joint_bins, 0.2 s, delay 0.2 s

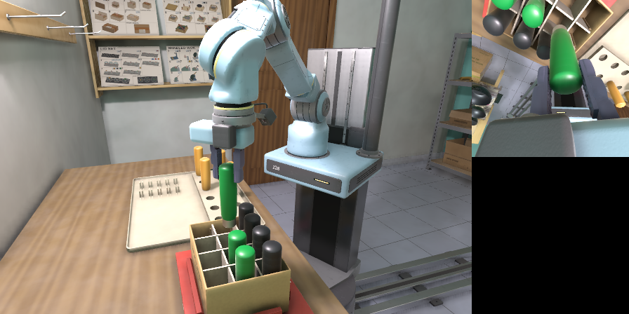R joints -6 49 27 63 -45 86 -9, 663 212 231, 0 1 -100, 26 -97 -1, 30. Torso joints 515. Camera 996 536 427, -68 -66 -33, -69 72 -2

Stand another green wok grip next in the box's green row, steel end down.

128 128 128 127 128 128 128 86 128
